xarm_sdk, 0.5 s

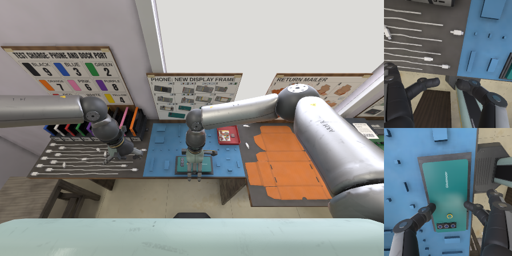R 417 -10 34, -1 1 -100, -100 1 1, 56, tips 0 -34 145, 23 82 144, 0 40 146, -23 80 144. L 407 281 104, 0 0 -100, 4 -100 0, 28, tips 0 24 129, 23 -99 132, 0 -22 131, -23 -103 129. Base. Head 0 54. Camera 129 2 724, 59 0 -81, 0 -100 0
right.set_servo_cartesian([417.2, -10.5, 33.5, 179.6, 0.6, -90.4])
right.set_gripper_position(376)
right.move_thumb(0.0, -33.8, 145.0)
right.move_index(23.0, 81.5, 143.8)
right.move_middle(0.0, 39.7, 146.3)
right.move_ring(-23.0, 80.5, 143.6)
left.set_servo_cartesian([406.9, 280.7, 103.7, -179.7, -0.1, 2.2])
left.set_gripper_position(189)
left.move_thumb(0.0, 23.7, 128.8)
left.move_index(23.0, -99.1, 132.3)
left.move_middle(0.0, -22.1, 130.8)
left.move_ring(-23.0, -102.6, 129.1)
base.move(0.0, 0.0, 0.0)
head.move(0.0, 53.9)

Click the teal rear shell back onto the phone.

right.set_servo_cartesian([417.6, -10.8, 34.9, 179.7, 0.6, -90.4])
right.set_gripper_position(491)
right.move_thumb(0.0, -47.7, 144.4)
right.move_index(23.0, 102.1, 129.3)
right.move_middle(0.0, 42.1, 146.3)
right.move_ring(-23.0, 102.3, 129.2)
left.set_servo_cartesian([406.8, 280.7, 103.5, -179.7, -0.1, 2.2])
left.move_thumb(0.0, 23.8, 128.2)
left.move_index(23.0, -103.3, 128.4)
left.move_middle(0.0, -21.7, 130.9)
left.move_ring(-23.0, -102.4, 129.3)
base.move(0.0, -0.2, 0.0)
head.move(0.1, 53.9)
